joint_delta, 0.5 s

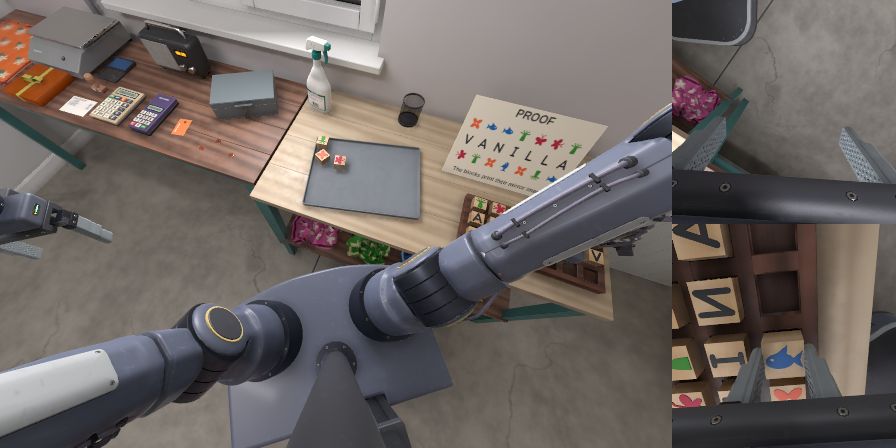R joints 70 23 -19 102 10 37 -148, 91 -611 49, 0 0 -100, -81 59 0, 36. L joints 26 -10 0 105 -18 76 -23, 289 411 295, 0 0 -100, 0 100 0, 110. Torso joints 427. Base. Head -14 66. Camera 28 -16 709, 40 -10 -91, -25 -97 0

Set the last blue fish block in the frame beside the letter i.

R507515506500507485495515 B500500500
